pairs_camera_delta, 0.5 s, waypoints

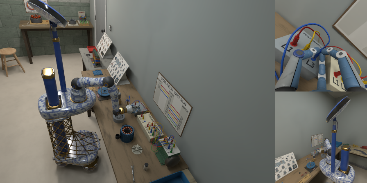R 6 163 1824, 81 -11 57, 56 43 -71, 4, tips 0 -13 145, 6 6 143, -5 7 143. Base. Camera 1302, 11 -80 -59

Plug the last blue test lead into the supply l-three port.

position x=-5 y=+5 z=+2 rotation rx=-2.4 ry=-2.5 rz=+2.9 grip=+17 thumb thumb_x=+0 thumb_y=+26 thumb_z=-16 index index_x=-25 index_y=-17 index_z=-22 middle middle_x=+23 middle_y=-18 middle_z=-22 | base forward=+0 left=+0 turn_left=+0.0
